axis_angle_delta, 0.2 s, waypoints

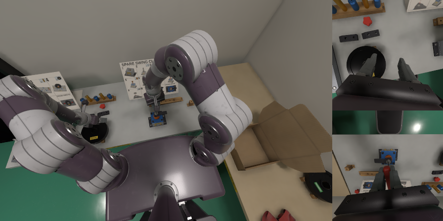R 359 -26 274, 0 0 -100, -18 98 0, 17. L 395 335 172, 36 -14 -92, -35 -94 1, 60. Base. Camera 5 -11 899, 45 -9 -89, -20 -98 0

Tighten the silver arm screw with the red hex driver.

right position: 0.0 0.0 -0.5; rotation: -0.11 0.11 -0.99 0.5; gripper: 0.0
left position: 0.0 0.0 0.0
base: 0.0 0.0 0.0
